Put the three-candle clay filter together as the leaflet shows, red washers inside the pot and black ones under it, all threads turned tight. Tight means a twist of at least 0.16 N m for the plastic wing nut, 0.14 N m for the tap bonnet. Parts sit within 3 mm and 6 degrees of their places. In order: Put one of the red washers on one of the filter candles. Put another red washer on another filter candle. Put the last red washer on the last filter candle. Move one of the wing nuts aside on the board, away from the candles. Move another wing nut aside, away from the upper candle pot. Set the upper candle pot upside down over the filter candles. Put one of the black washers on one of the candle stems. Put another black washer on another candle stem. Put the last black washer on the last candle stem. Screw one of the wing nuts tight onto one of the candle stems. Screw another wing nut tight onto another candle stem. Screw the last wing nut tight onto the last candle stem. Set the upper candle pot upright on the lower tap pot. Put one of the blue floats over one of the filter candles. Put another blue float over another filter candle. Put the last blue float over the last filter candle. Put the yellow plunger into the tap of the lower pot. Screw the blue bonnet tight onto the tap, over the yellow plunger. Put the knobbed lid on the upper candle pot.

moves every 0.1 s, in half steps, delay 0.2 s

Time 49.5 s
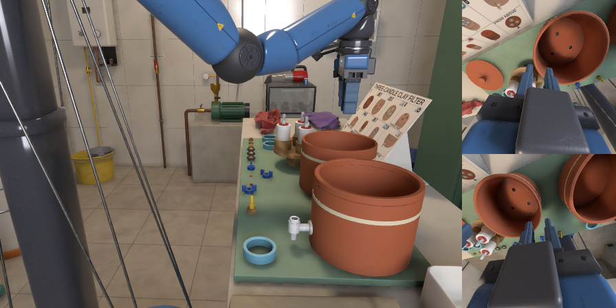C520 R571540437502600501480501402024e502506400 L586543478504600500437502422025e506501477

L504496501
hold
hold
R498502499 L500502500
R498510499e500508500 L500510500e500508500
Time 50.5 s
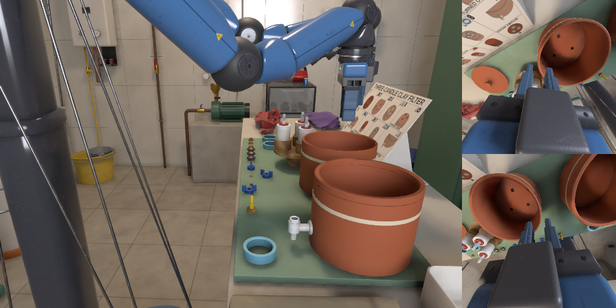C520 R570546436502600501480501402024e502511400 L591546478500600500434500425025e512497477

R500536500e502538501 L498536499e500540500
R500536500e502538501 L498534499e500540500
R498530499e502538501 L498530499e500538500
R498518499e503528502 L500518500e502530501
hold
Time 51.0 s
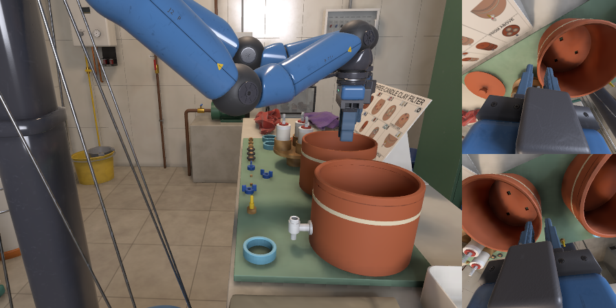C520 R571558436502600501480501402024e502522400 L591558478500600500434500425025e512509477

hold
hold
R497500501
hold
R497506501499502502500 L501504498500502500500
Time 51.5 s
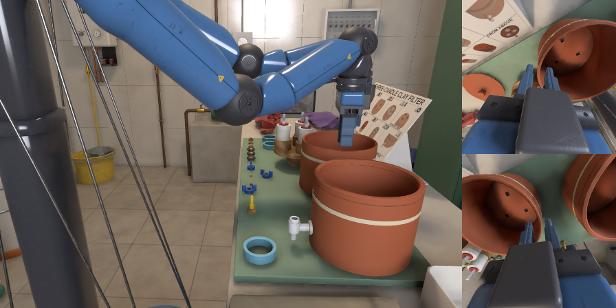C520 R571560436502600501480501402024e502526400 L591560478500600500434500425025e512513477

R496514499499504502500 L502512497500504500500
R496526499499506502500 L502526494500506500500
R496540499499506502500 L502540494500506500500
R496550499 L502550497
R498556499 L500554500
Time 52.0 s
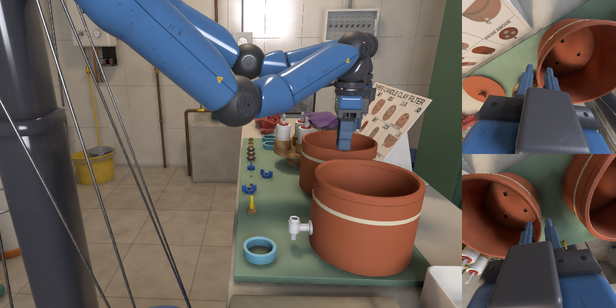C520 R570564436501600500477500403024e502526400 L592563477500600500432500427025e512513477

R500554500 L500554500
R500548500500500500500 L500550500
R498538499 L500538500
R498524499 L498524499
R500512500 L498512499
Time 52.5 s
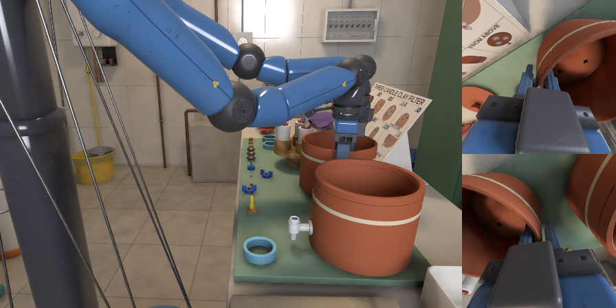C520 R569578436500600500476500403024e500529399 L592578477499600500431499428025e512512477

hold
hold
R500498500500500500476 L499498502500500500475
hold
L500500500
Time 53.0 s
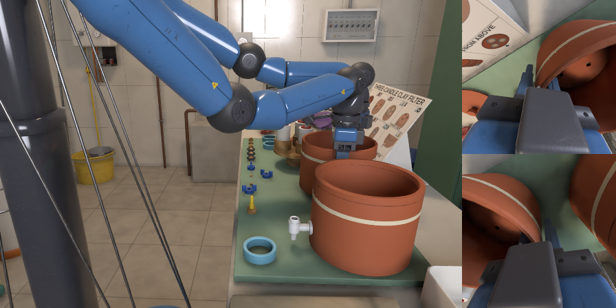C520 R569582436500600500476500403024e499529399 L592582477500600500431500428025e513512477

hold
hold
hold
R497498501 L498498499
R497492501 L498492499
